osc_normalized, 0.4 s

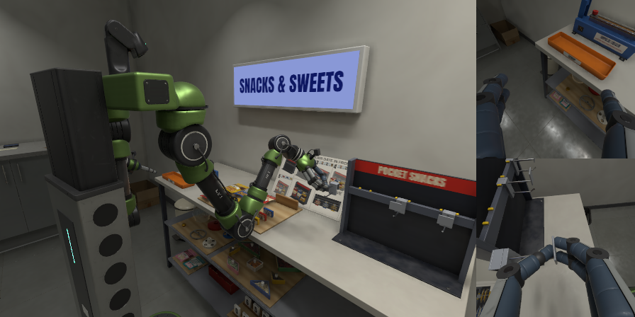R 515 -492 251, -14 -74 -66, -98 17 1, 0, tips 0 -8 144, 12 5 146, -12 6 145. L 340 500 160, 71 41 -57, 50 -87 0, 126, tips 0 75 145, 12 -74 147, -12 -74 147. Base. Camera -343 -743 591, 76 59 -26, 61 -79 -1

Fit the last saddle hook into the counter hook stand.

[0.074, -0.405, 0.101, -0.007, -0.005, -0.002, 1.00, 0.000, 0.000, 0.000, 0.000, 0.000, 0.000, 0.000, 0.000, 0.000, -0.001, -0.003, 0.002, 0.000, 0.000, 0.000, -1.00, 0.000, 0.000, 0.000, 0.000, 0.000, 0.000, 0.000, 0.000, 0.000, 0.000, 0.000, 0.000]
